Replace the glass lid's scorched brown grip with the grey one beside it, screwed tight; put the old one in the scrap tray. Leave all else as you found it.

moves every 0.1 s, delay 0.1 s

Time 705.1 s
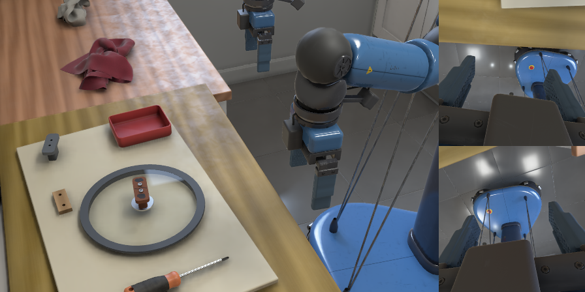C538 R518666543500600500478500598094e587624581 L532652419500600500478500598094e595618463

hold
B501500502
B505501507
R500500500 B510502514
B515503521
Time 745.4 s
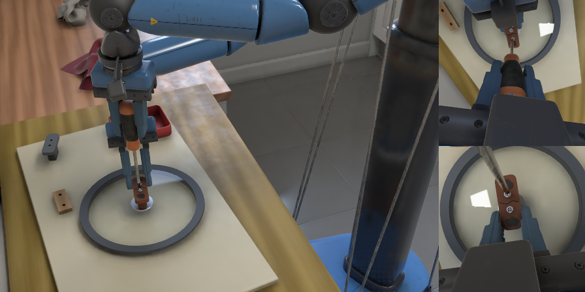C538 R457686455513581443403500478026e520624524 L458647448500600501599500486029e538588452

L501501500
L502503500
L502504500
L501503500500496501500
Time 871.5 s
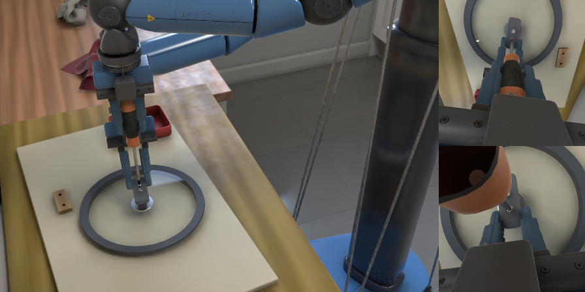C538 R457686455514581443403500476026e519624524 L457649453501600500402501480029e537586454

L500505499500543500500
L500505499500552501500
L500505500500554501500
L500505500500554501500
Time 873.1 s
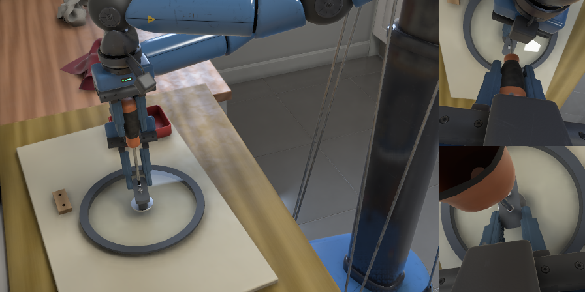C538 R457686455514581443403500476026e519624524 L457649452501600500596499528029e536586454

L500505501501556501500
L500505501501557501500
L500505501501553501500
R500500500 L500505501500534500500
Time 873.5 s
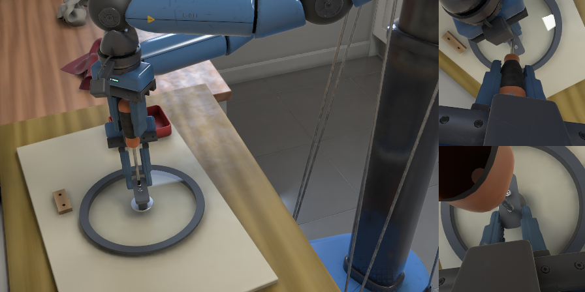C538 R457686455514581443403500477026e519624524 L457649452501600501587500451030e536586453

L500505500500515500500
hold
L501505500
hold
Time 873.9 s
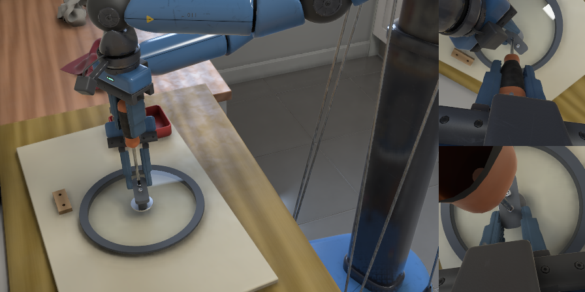C538 R457686455513581443403500477026e519624524 L457649452501600501576500436029e536585453

R500500500500498500500 L501505500500502501500
L501505500500496500500
L500503500500490500500
L501498500500492500500
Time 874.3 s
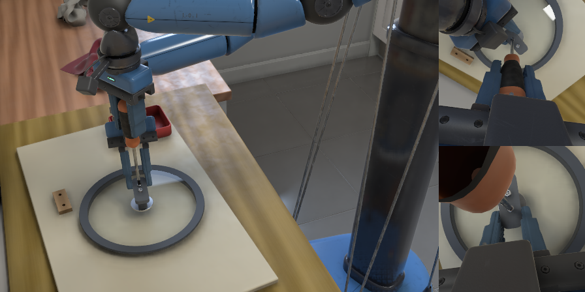C538 R457686455513581443403500477026e519624524 L457649452501600501579500439029e536586453

L501492500500494500500
R500500500500498500500 L500492500500482500500
L500496499500467500500
L501498499500460500500
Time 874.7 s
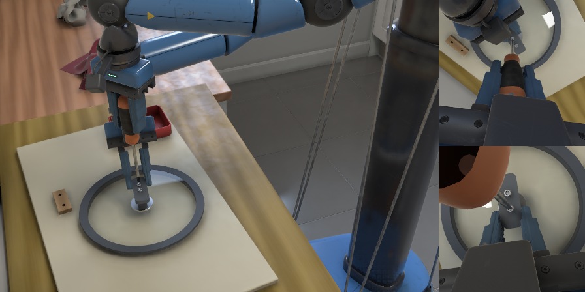C538 R457686455514581443403500475026e519624524 L457647452500600501591500459029e537587453

L501499498500458500500
R500500500500500500500 L501500498500458500500
L501500498500459500500
L501499499500459500500
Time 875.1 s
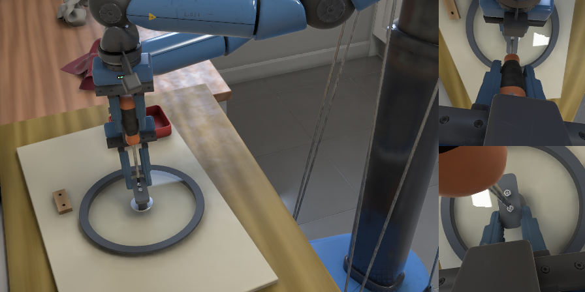C538 R457686455515581443403500475026e519624523 L457647452500600501598500521029e537587453

L501499499500458500500
L501500498500458500500
L501500498500458500500
L500499498500459500500
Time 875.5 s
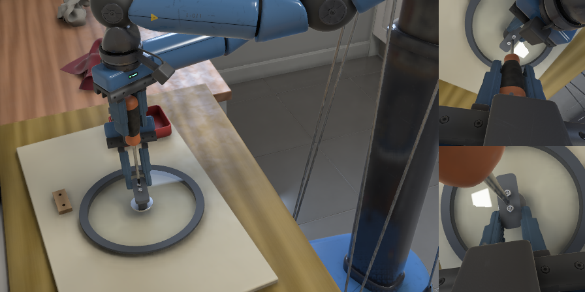C538 R457686455515581443403500475026e519624523 L458647451499600500566500575029e538588453

L500499499500459500500
L500499499500458500500
L501500499500458500500
L501500498500458500500
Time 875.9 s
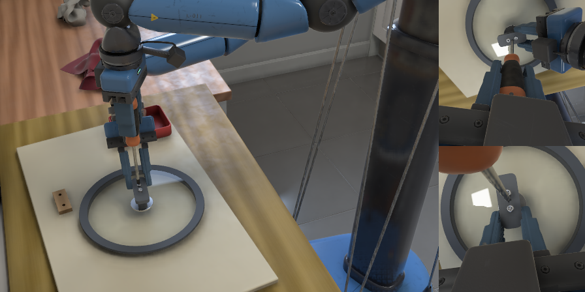C538 R457686455515581443403500475026e519624523 L458647450499600500509500600029e538588453

L501499498500459500500
L501499498500459500500
L501499498500458500500
L501499498500458500500
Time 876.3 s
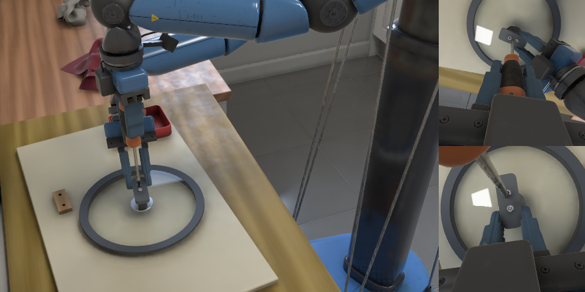C538 R457686455515581443403500475026e519624523 L458647449499600499448500586029e538589453

L500499499500458500500
L500499499500458500500
L500500499500459500500
L501500498500459500500
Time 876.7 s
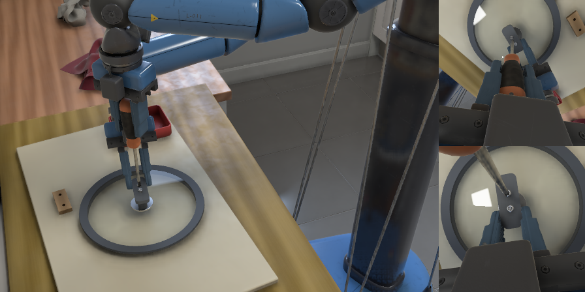C538 R457686455515581443403500475026e519624523 L458647449500600499407501538029e538588452

L501499498500458500500
L501499499500458500500
L501500499500462500500
L500500499500476500500
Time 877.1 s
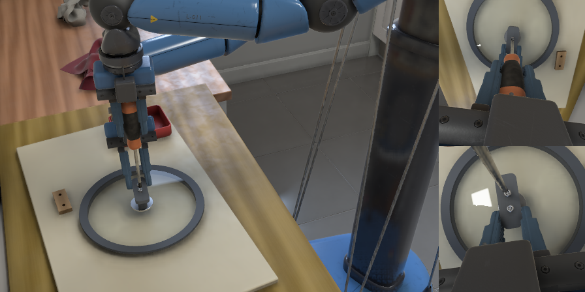C538 R457686455515581443403500475026e519624523 L459647448501600499403501476029e538588452

hold
hold
hold
L500501501
L499503501499500500500
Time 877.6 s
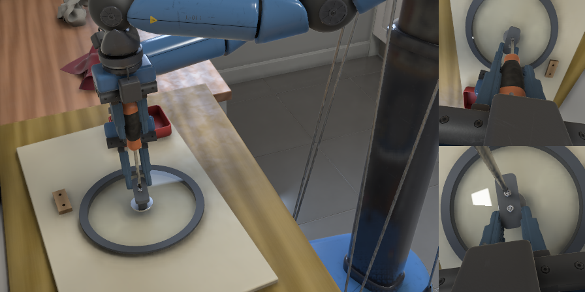C538 R457686455515581443403500475026e519624523 L458647448501600500407501463029e538588452

L499504501
L499504500500503500500
L500503499500522500500
L500502499500543500500
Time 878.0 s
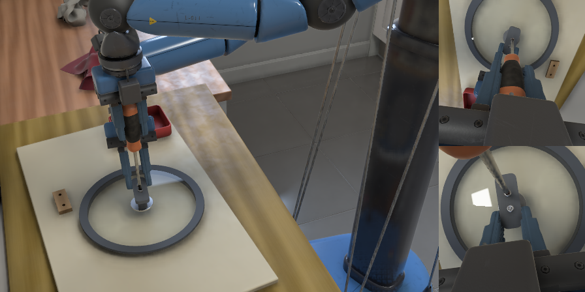C538 R457686455515581443403500475026e518624523 L458648448501600499407501464029e537587452

L500502499500552500500
L499502499500553500500
L499502500500553501500
L499502500500554501500
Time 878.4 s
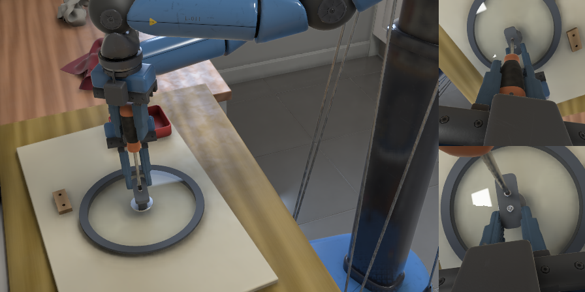C538 R457686455515581443403500475026e518624523 L458648448501600499406501534029e537587452

L499502500500554501500
L499502500500554501500
L499502500500554502500
L499502500500554502500
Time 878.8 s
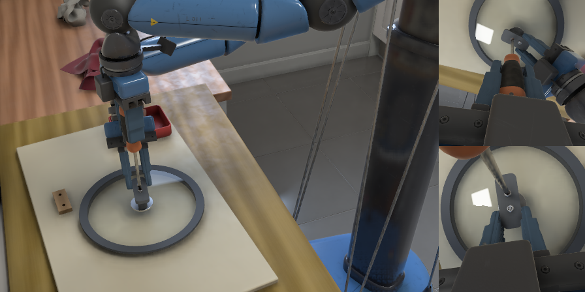C538 R457686455515581443403500475026e518624523 L458648448500600499460501592029e538588452

L499502500500554501500
L498502500501554501500
L499502500501554501500
L499502501501554502500
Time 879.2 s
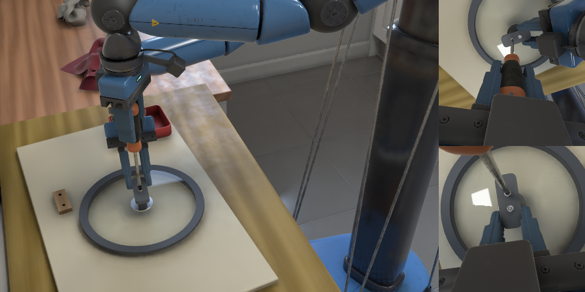C538 R457686455515581443403500475026e518624523 L458648448500600500539500592029e538588452

L499502501501554502500
L499502501501554501500
L499502501501553501500
L499502501501553501500
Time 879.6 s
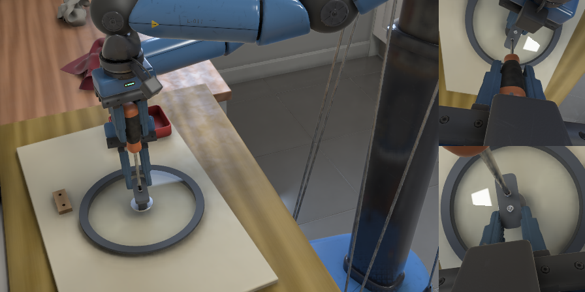C538 R457686455515581443403500475026e518624523 L458648448500600501594500535029e538588451

L500502502501554501500
L500502502501554501500
L500502501501554501500
L500502501501554500500
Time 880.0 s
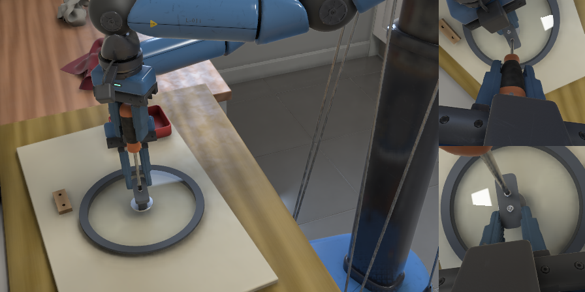C538 R457686455514581443403500475026e519624523 L458648448501600501590500457029e538588451

L500502501501554500500
L500501501501550500500
L500498501501532500500
L500494501501508500500
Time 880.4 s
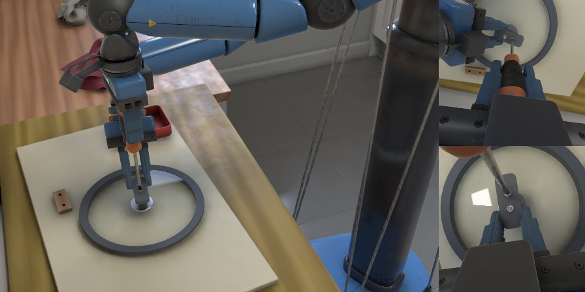C538 R457686455514581443403500475026e519624523 L458648448501600500533500406029e537587452

L500494501501480500500
L500497500500459500500
L501499500500450500500
L500499500500449500500
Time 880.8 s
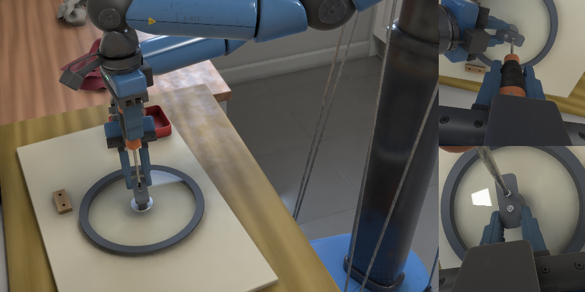C538 R457686455515581443403500475026e519624523 L458647448501600502553501415029e537587451

L500499500500449500500
L500499500500448500500
L500500500500448499500
L500500500500449499500
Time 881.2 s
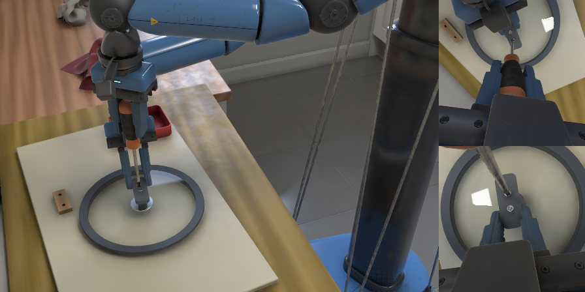C538 R457686455515581443403500475026e519624523 L458647448499600502597501478029e538588451

L500499499500449500500
L501500500500448500500
L500500500500448500500
L500499500500449500500
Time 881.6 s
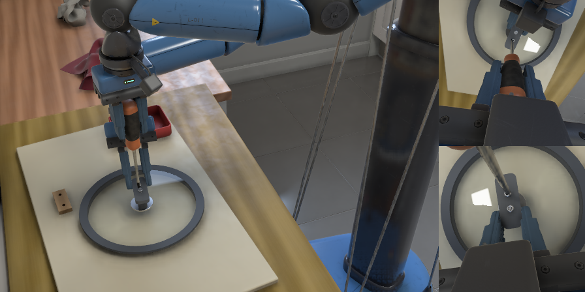C538 R457686455515581443403500475026e519624523 L458647448499600501585500553029e539589451

L500499500500449500500
L500499500500448500500
L500499500500448500500
L500499500500449500500
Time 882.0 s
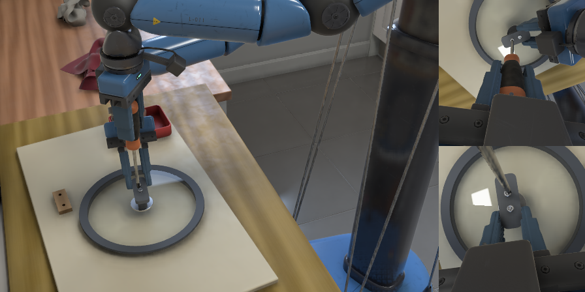C538 R457686455515581443403500475026e519624523 L458647448498600500522501597029e539589452

L500499500500449500500
L500499500500448500500
L501499499500448500500
L501500499500448500500
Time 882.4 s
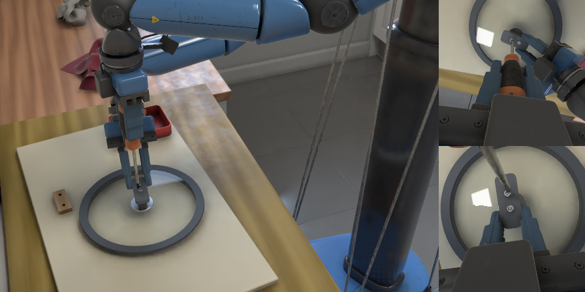C538 R457686455515581443403500475026e519624523 L458647448499600499447501585029e538589452

L500500500500449500500
L500499500500449500500
L501499500500448500500
L501499500500452500500
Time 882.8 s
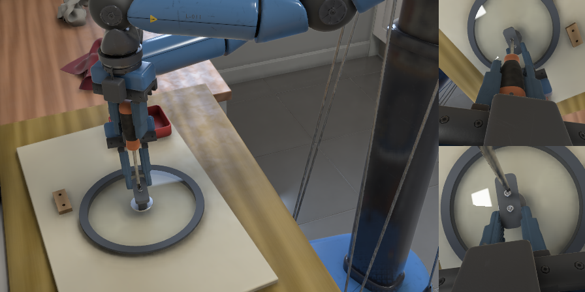C538 R457686455515581443403500475026e519624523 L458647448500600498403501523029e538588452

L500499500500470500500
hold
hold
L500500500500500500500
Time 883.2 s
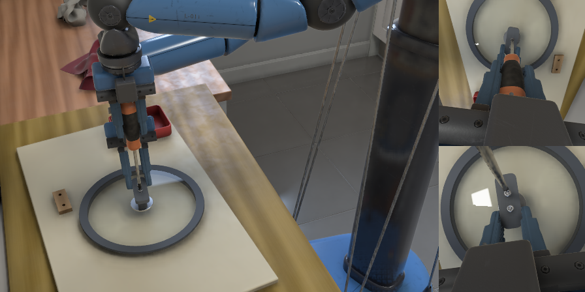C538 R457686455515581443403500475026e519624523 L458647448501600499403501477029e537587452

hold
hold
L500501500
L500504500
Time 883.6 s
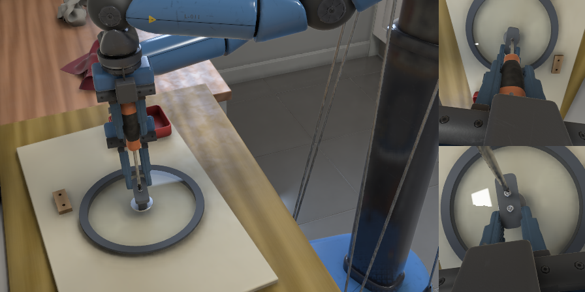C538 R457686455515581443403500475026e519624523 L458647448501600499403501477029e537587452

L501505501
L500504500499503501500
L500503499499522500500
L500503499500541500500
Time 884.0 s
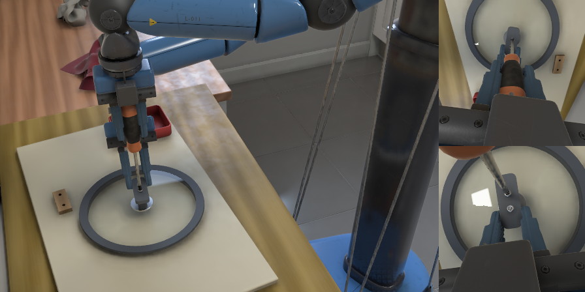C538 R457686455515581443403500475026e518624523 L458648448501600499402501478029e537587452

L500503499500550500500
L500503499499552501500
L500503499499552501500
L499503499500552501500
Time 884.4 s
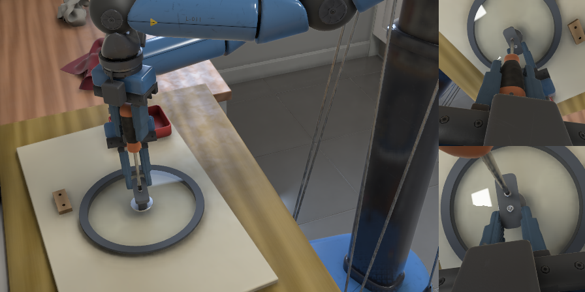C538 R457686455515581443403500475026e518624523 L458648448500600499411501545029e538588452

L499503499500552501500
L499503500500553501500
L499503500500553501500
L499503500500552502500
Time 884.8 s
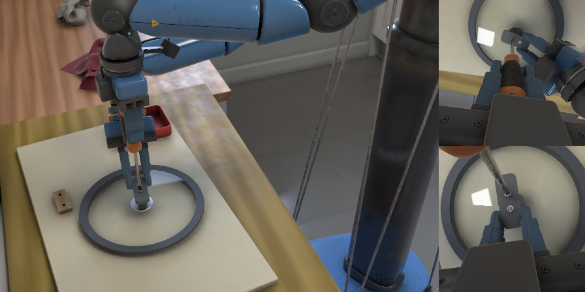C538 R457686455515581443403500475026e518624523 L458648448500600500469500595029e538588452

L499503501500552502500
L499503501500552501500
L499503501500553501500
L499503501501553501500
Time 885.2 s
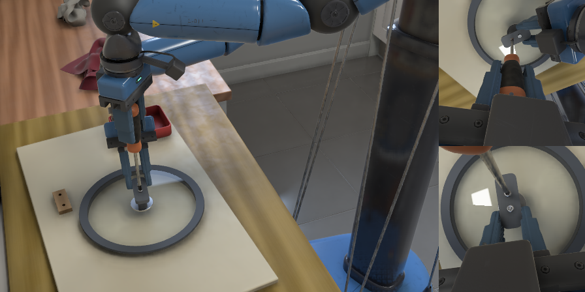C538 R457686455515581443403500475026e518624523 L458648448500600500545500589029e538588452

L499503501501552501500
L500503501501552501500
L500503501501553501500
L500503501501552501500
